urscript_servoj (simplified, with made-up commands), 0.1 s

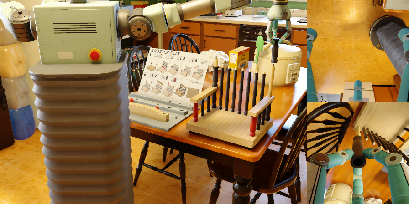R joints 13 105 -17 47 -117 120 38, 221 -793 429, -1 -1 -100, 57 82 -1, 21, tips 0 -18 146, 16 9 146, -16 9 146. L joints 114 43 -97 91 -114 123 -84, 511 253 464, 0 0 -100, 0 -100 0, 142, tips 0 82 147, 71 -41 147, -71 -41 147. Torso joints 469. Base. Camera -1219 -295 712, 93 2 -36, 2 -100 -2
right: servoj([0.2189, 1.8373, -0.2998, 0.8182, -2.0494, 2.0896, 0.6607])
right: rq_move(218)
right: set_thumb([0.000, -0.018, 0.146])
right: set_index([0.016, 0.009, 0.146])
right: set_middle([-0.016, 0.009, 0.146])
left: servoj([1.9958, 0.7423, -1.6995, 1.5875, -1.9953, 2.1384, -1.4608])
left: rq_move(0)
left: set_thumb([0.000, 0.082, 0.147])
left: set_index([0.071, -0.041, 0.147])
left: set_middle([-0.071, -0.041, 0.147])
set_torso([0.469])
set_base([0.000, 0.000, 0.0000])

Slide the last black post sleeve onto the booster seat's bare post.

right: servoj([0.2649, 1.8253, -0.3363, 0.8445, -2.0568, 2.0771, 0.6847])
right: rq_move(244)
right: set_thumb([0.000, -0.006, 0.140])
right: set_index([0.000, 0.000, 0.137])
right: set_middle([0.000, 0.000, 0.137])
set_base([0.000, 0.000, 0.0002])
